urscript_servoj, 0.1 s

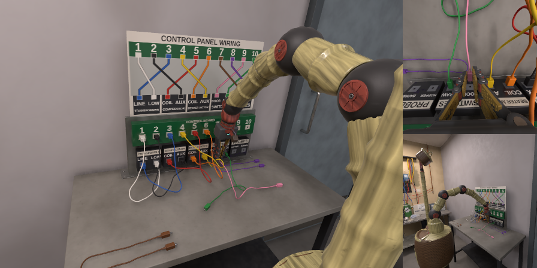R joints 2 30 38 63 3 37 -11, 774 -13 86, 22 2 -98, -13 99 -1, 13. Torso joints 260. Base. Camera -115 371 612, 87 -28 -40, -27 -96 8
servoj([0.0306, 0.5149, 0.6584, 1.0910, 0.0508, 0.6534, -0.1981])
rq_move(230)
set_torso([0.260])
set_base([0.000, 0.000, 0.0000])

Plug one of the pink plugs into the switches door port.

servoj([0.0318, 0.5149, 0.6583, 1.0911, 0.0506, 0.6539, -0.1988])
rq_move(255)
